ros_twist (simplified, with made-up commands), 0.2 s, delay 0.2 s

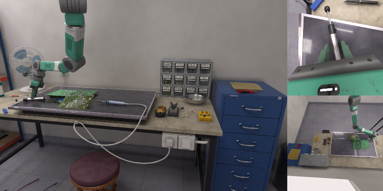R 553 -51 808, 25 24 -94, 68 -73 0, 38. Base. Camera -781 691 1236, 48 -82 -31, -86 -51 0

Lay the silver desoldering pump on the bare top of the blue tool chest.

twist: {linear: {x: 0.003, y: 0.004, z: -0.013}, angular: {x: 0.00, y: 0.00, z: 0.00}}
gripper: {position: 0.038}
cmd_vel: {linear: {x: 0.000, y: 0.000}, angular: {z: 0.00}}
